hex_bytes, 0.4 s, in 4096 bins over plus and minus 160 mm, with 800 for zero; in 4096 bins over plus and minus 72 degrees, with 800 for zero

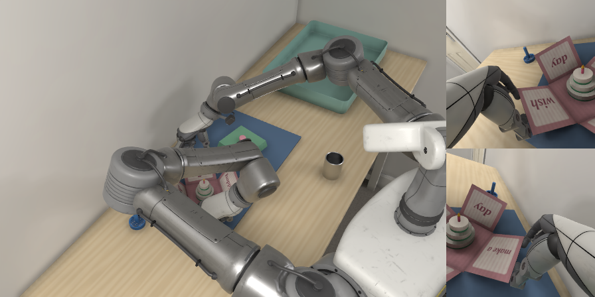R -98 1006 961, 2 99 -15, -97 -2 -24, 19, tips 16 26 122, 17 75 123, 7 47 80, -11 43 72. L -37 1005 715, -6 99 15, 97 2 25, 19, tips 16 -26 122, 17 -75 124, 7 -47 81, -11 -43 72. Base. Camera 1850, 0 71 70, 100 1 0

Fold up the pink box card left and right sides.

8398007D07FE812808D0680080080080080080080080080080080080082B7F47CE80280F7FBD0A800800800800800800800800800800800800800800800
